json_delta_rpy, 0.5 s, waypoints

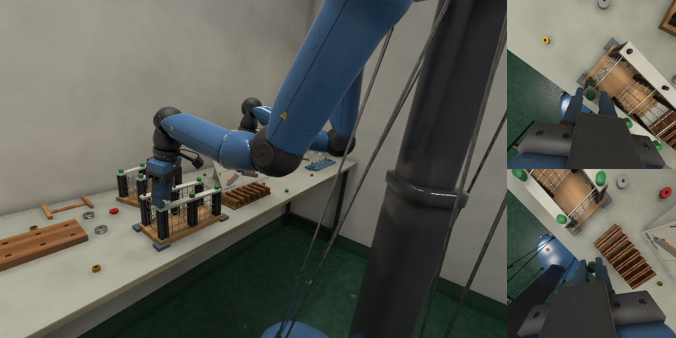R 374 -248 182, 13 7 -99, 49 -87 0, 17. L 536 19 146, 16 1 -99, 0 -100 -1, 32. Base. Camera 182 565 439, 16 -94 -30, -98 -19 7

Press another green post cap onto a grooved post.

{"right": {"position": {"x": 106.9, "y": 65.4, "z": 0.3}, "rotation": {"roll": 0.3, "pitch": -0.2, "yaw": 0.3}, "grip": 0.00}, "left": {"position": {"x": -39.5, "y": 29.1, "z": 29.2}, "rotation": {"roll": -0.1, "pitch": 4.0, "yaw": 0.0}}, "base": {"forward": 0.1, "left": 0.1, "turn_left": 0.0}}
